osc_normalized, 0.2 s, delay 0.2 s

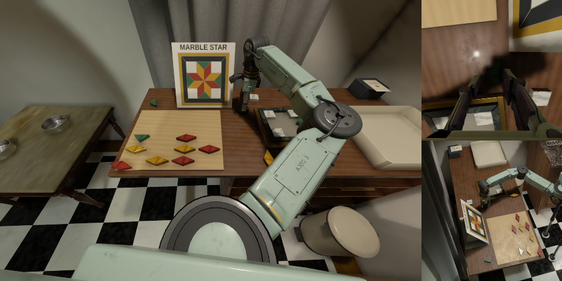R 815 -99 863, 0 0 -100, 100 0 0, 45. Base. Camera 231 7 1302, 61 6 -79, 10 -100 0

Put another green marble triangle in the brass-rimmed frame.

[-0.001, 0.001, -0.047, 0.000, 0.000, 0.000, 0.26, 0.000, 0.000, 0.000]
